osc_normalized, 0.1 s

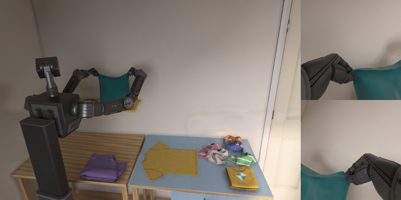R 709 -203 1457, 26 80 -55, 74 20 64, 0, tips 12 31 105, 18 41 105, 4 41 107, -11 39 103, -23 40 92. L 642 50 1454, 66 -36 -66, -75 -20 -63, 0, tips 11 -34 105, 16 -44 106, 3 -42 106, -10 -38 102, -23 -40 92. Base. Camera -928 -1002 1906, 87 33 -36, 33 -94 -5

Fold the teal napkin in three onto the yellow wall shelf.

[-0.007, 0.005, 0.001, 0.000, 0.000, 0.000, 0.99, 0.000, 0.000, 0.000, 0.000, 0.000, 0.000, 0.000, 0.000, 0.000, 0.000, 0.000, 0.000, 0.000, 0.000, 0.000, -0.007, 0.002, 0.006, 0.000, 0.000, 0.000, 1.00, 0.000, 0.000, 0.000, 0.000, 0.000, 0.000, 0.000, 0.000, 0.000, 0.000, 0.000, 0.000, 0.000, 0.000, 0.000, 0.000, 0.000, 0.000]
